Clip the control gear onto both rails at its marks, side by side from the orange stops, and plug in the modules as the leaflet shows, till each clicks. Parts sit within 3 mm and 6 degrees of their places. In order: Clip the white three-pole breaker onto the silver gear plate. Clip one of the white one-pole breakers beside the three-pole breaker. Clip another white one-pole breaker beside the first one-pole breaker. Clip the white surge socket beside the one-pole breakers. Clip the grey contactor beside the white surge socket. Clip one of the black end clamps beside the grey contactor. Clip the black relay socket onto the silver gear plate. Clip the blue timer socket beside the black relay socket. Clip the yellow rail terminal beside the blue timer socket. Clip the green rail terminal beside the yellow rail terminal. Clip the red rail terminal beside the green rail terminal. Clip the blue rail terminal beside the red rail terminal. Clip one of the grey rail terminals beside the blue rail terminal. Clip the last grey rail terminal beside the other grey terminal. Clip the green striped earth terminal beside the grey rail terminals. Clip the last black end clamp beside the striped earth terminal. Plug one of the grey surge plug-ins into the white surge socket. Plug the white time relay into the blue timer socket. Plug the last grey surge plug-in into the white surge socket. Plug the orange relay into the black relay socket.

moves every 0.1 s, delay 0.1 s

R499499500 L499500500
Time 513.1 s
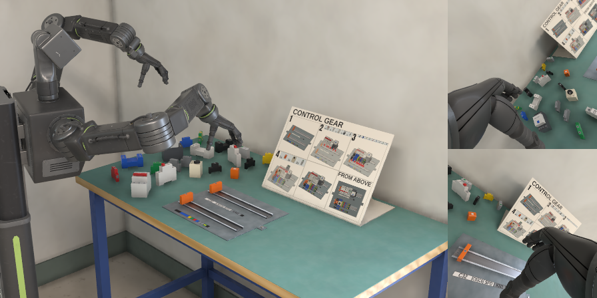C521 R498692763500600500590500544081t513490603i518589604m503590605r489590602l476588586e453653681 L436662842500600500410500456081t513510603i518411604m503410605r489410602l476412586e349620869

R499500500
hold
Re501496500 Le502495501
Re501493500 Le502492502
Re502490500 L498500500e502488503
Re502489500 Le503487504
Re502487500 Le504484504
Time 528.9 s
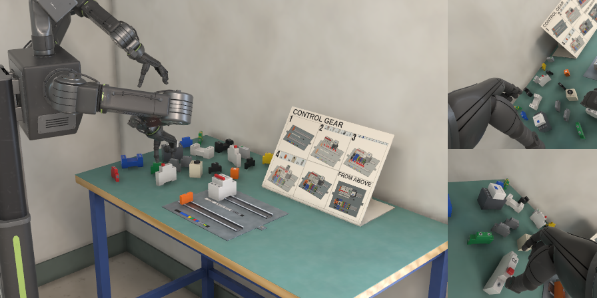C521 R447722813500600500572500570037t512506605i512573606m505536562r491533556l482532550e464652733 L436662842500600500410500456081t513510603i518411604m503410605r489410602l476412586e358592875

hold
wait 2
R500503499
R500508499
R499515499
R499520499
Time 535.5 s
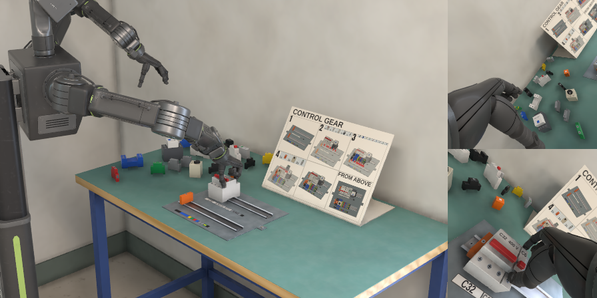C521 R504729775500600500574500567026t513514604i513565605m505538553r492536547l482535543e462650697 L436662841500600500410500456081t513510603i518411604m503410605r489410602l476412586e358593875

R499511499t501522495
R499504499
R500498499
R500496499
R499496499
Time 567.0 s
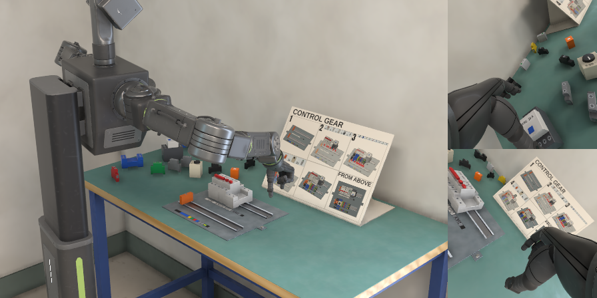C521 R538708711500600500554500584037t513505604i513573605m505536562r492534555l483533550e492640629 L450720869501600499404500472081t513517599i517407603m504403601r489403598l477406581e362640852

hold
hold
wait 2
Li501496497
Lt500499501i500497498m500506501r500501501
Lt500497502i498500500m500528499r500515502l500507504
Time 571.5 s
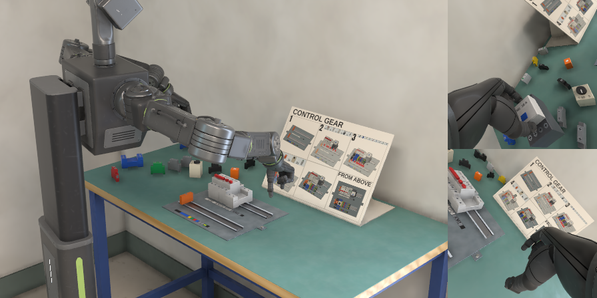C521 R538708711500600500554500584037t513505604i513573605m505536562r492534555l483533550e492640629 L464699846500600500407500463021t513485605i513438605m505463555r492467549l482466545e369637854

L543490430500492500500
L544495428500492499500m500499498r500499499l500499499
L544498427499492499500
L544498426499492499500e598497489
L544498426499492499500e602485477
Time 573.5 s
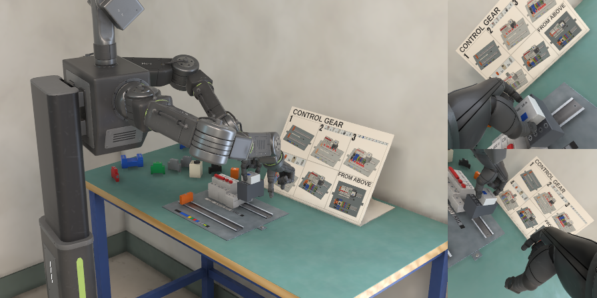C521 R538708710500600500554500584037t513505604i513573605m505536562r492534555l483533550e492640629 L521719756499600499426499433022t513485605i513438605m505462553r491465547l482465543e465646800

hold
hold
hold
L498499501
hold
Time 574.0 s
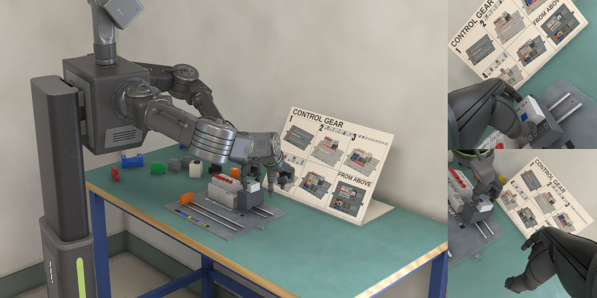C521 R538708710500600500554500584037t513505604i513573605m505536562r492534555l483533550e492640629 L521723756500600499426500433022t513485605i513438605m505462553r491465547l482465543e465650800

hold
hold
L498498501
L497498501t503474492r500499499l500500499
L497498501500499500500
hold
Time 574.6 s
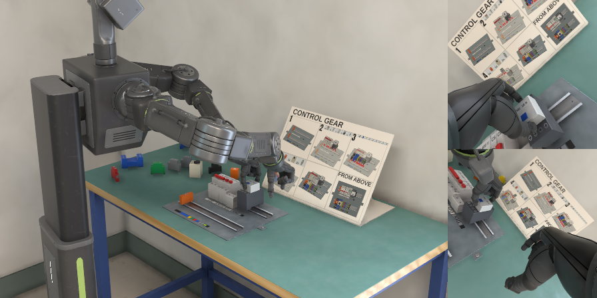C521 R538708710500600500554500584037t513505604i513573605m505536562r492534555l483533550e492640629 L520723756500600499426500433022t514485605i513438605m505462553r491464547l482465543e465650800

hold
hold
L495500504503501501500e501497498
L493501508505502502500e502492498
L493503508
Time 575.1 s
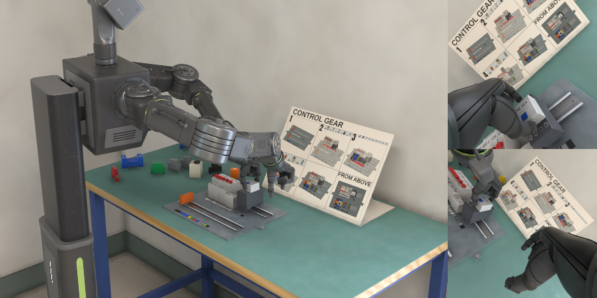C521 R538708710500600500554500584037t513505604i513573605m505536562r492534555l483533550e492640629 L520724757499600501426500433022t514485604i513438605m505462553r491464547l481465542e465649800

L495505505
L497507502
L498509501
L498511501e498515498
L498512501e497517499
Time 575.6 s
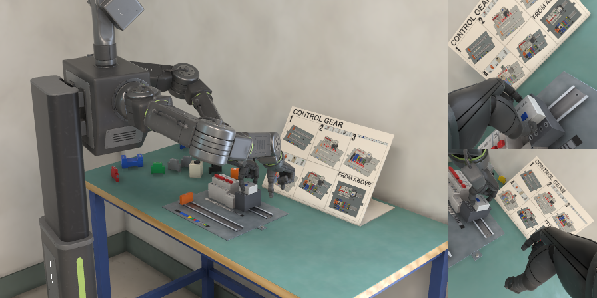C521 R538708710500600500554500584037t513505604i513573605m505536562r492534555l483533550e492640629 L519727759498600504425501434022t514484604i513438605m505462553r491464547l481465542e465650800

hold
L498509501
L499502501e501500498
L499496500e502493498
L499495500e502492498
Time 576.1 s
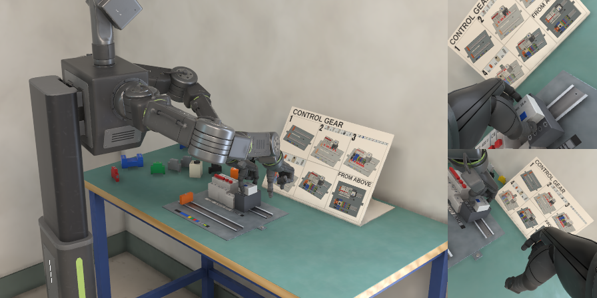C521 R538708710500600500554500584037t513505604i513573605m505536562r492534555l483533550e492640629 L519727759498600504425501434022t514485604i513438605m505462553r491464547l481465542e464651800

Le502494497
hold
hold
hold
hold
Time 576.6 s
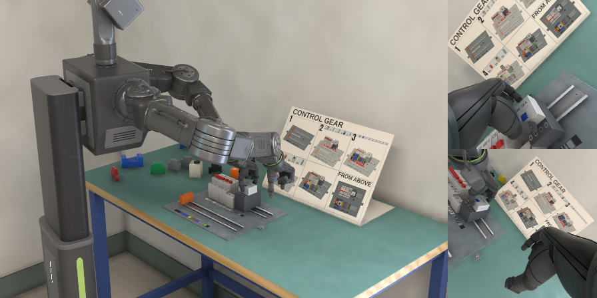C521 R538708710500600500554500584037t513505604i513573605m505536562r492534555l483533550e492640629 L519727759498600504425501434022t514485604i513438605m505462553r491464547l481465542e465650800

Rt500505500i500495500 Lt500486498i501514497
Rt500511500i500490500 L499496501t500499500i500500501
Rt500505500i500495500 L498491501t500501500i500499500
R498498501t499500500 L498484503t500501500i500499500e501486503
R496496506500501500500t500503500i500497500 L497473510t500501499i500498499e500475510
R494493513t500503500 L495463521t500502500i500498500e497466520
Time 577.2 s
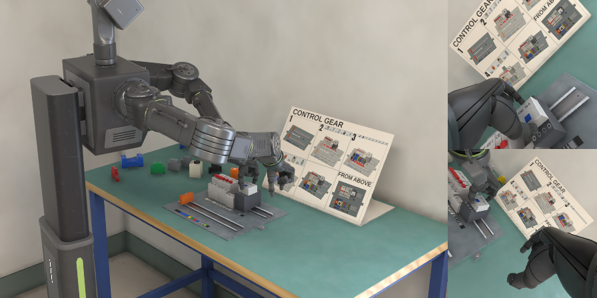C521 R538708711500600500555500584027t512512605i513565605m505536562r492534555l483533550e492639629 L518722759498600504425501434025t514487604i513436606m505462553r491464547l481465542e465646801

R489491526501503501500t500504500 L493460538500501500500t500506500i500493500m500501503r500501503l500501503e490465536
R483489541501505501500t500507499i500493499m500500499 L491463553499502500500t499505500m500501506e483456544
R477491557501507502500t500501500i499500500m500501500 L489473567t499503500m500501506r500502506l501501505e477458548
R473493568502509502500i500501500m500500501 L487482576499502500500m500500505r500501503l501501503e470463551
R471496574502510502500i500503500m500500501 L486491582499502500500m500500504l500500501e464477554
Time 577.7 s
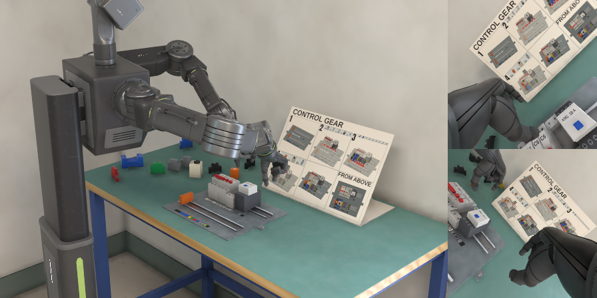C521 R531704730497600501561501579021t513516605i513562605m505537563r492534555l483533550e502638638 L515709783499600503423501436034t513493604i513429606m505464560r491466552l482467547e458630818

R469498577503510502500t500499500 L486496584500502500500r500500502l500500501e460486553
R469498577503510502500 L486498585500503500500r500501502e457491550
R468499578503510502500 L485499585r500501502e454496547
R468499577503510502500 L485499584499503500500r500500502l500500501e450501545
R468499578503510502500 L485499584l500500501e447512543
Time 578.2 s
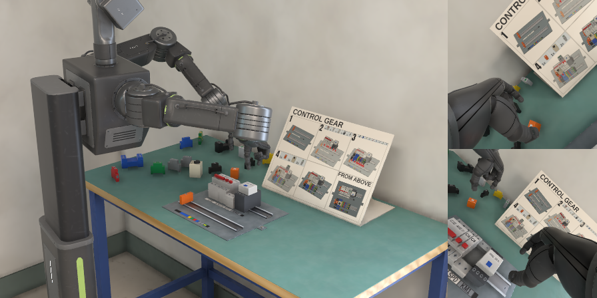C521 R520704758495600504571501570022t513516604i513563605m505537563r492534555l483533550e519640667 L511709814499600502421501438034t513493604i513429606m505464562r491467554l482467548e441626838

R468499578503510502500 L486499585499503500500
R468498578503510501500 L485499585l501500501
R468499577503510501500e496504589 L486499585500503500500e455514524
R468500576504510501500e488493590 L486499584e460514519
R470505574504510501500e481491587 L486499584500503499500e469510514
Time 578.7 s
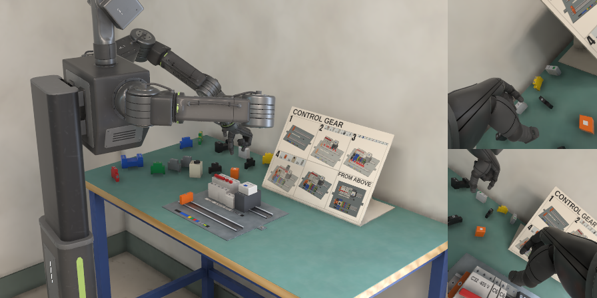C521 R507705793493599509581501559022t513516604i513563605m505537563r492534555l483533550e521642703 L505709851499600501419499442034t513493604i513429606m505464562r491466555l482467550e421631851

R471511572503509501500e474499580 L486500583
R473521568503509501500 L486503582500503499500
R475532564503508501500 L487507579e491519504
R476541561504508501500e457551554 L489514571500502499500
R478547557504508501500e450566545 L490519561
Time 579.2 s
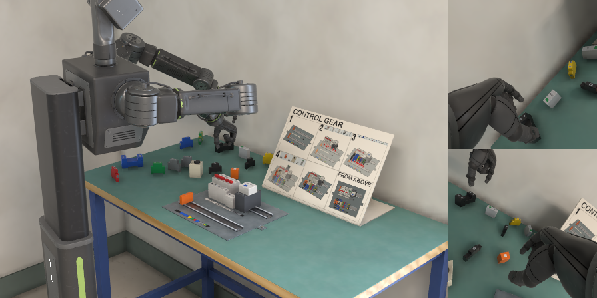C521 R497713818492599512587501550022t513516604i513563605m505537563r492534555l483533550e508648733 L501711881499600499417499444034t513493604i513429606m505464562r491466555l482467550e414636854

R480549549503507501500e446566537 L493520544501501499500
R484547539502506500500e447550533 L495517528
R489537527502504500500 L497510514
R493526516502503499500
R497515507
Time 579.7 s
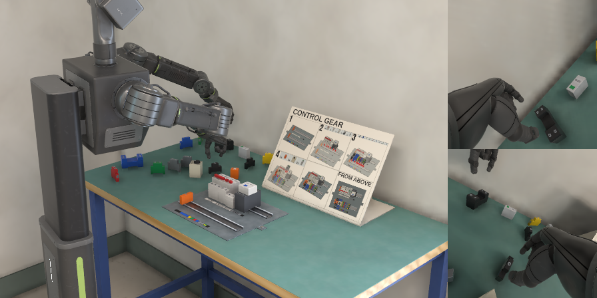C521 R490730835492599515590501543022t513516604i513563605m505537563r492534555l483533550e490666746 L499718894500600500416500445034t513493604i513429606m505464562r491466555l482467550e416643853

hold
L500499497
hold
hold
hold
hold
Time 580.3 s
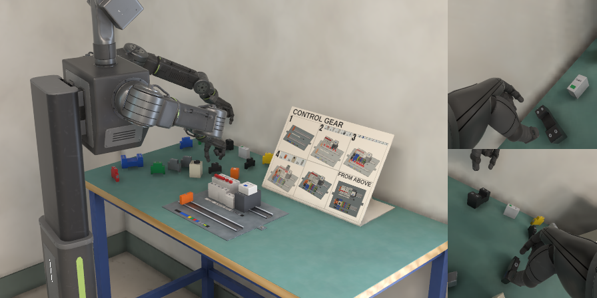C521 R490732836493598516591500542022t513516604i513563605m505537563r492534555l483533550e488668747 L499718894500600500416500445034t513493604i513429606m505464562r491466555l482467550e416643853

hold
R501499498 L500498496
R501499497 L501498495
hold
hold
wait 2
